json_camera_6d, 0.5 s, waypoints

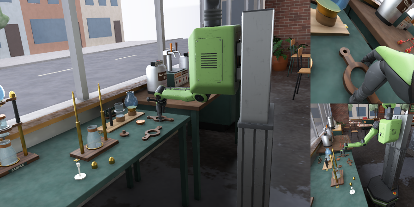R 33 92 1760, 7 96 28, -3 -28 96, 91, tips 15 -7 124, 24 102 125, 6 94 125, -10 40 66. Base. Camera 595, -7 -96 -28
{"arm": {"position": [0.033, 0.092, 1.760], "rotation": [-0.997, 0.080, -0.009, -0.031, -0.279, 0.960], "gripper": 0.091, "thumb": [0.015, -0.007, 0.124], "index": [0.024, 0.102, 0.125], "middle": [0.006, 0.094, 0.125], "ring": [-0.010, 0.040, 0.066]}, "base": [0.000, 0.000, 0.000]}

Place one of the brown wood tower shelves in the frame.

{"arm": {"position": [0.032, 0.093, 1.760], "rotation": [-0.997, 0.079, -0.010, -0.031, -0.278, 0.960], "gripper": 0.069, "thumb": [0.015, 0.016, 0.127], "index": [0.023, 0.092, 0.127], "middle": [0.006, 0.081, 0.124], "ring": [-0.010, 0.040, 0.061]}, "base": [0.000, 0.000, 0.000]}
